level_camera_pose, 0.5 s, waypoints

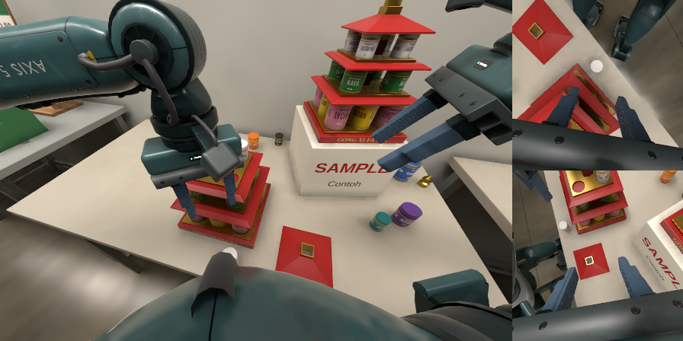R 187 145 199, -47 87 17, 34 0 94, 60. L -74 235 167, 3 100 -8, -93 0 -37, 55. Base. Head -10 44. Camera 1199, 0 69 72, 100 0 0
R547536300453587517534500594060 L482559292503600492407500463055 B500500500 E500500

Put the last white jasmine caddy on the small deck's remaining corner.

L485598287500600500400500500055
